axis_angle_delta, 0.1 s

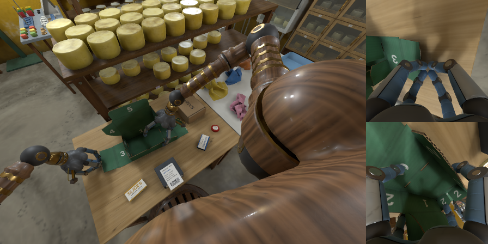R 524 -123 62, 4 50 -87, 5 87 50, 152, tips 0 -86 178, 90 0 179, 0 85 179, -90 0 178. L 550 263 27, -3 -36 -93, -67 70 -25, 12, tips 0 18 179, 14 2 177, -3 -14 177, -17 0 178. Base. Camera 94 -35 815, 46 -29 -84, -53 -85 0

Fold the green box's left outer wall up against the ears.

right position: -0.3 0.6 -0.7; rotation: 1.00 0.04 0.06 3.4; gripper: 15.3; thumb: 0.0 -0.1 0.1; index: -0.4 0.0 0.1; middle: 0.0 0.0 0.0; ring: 0.5 0.0 0.1
left position: 0.0 -1.1 1.1; rotation: -0.99 -0.05 -0.11 16.1; gripper: 2.5; thumb: 0.0 0.0 0.1; index: 1.2 -0.7 0.5; middle: 0.8 -1.2 0.6; ring: 0.0 0.0 0.0
base: 0.0 0.0 0.0
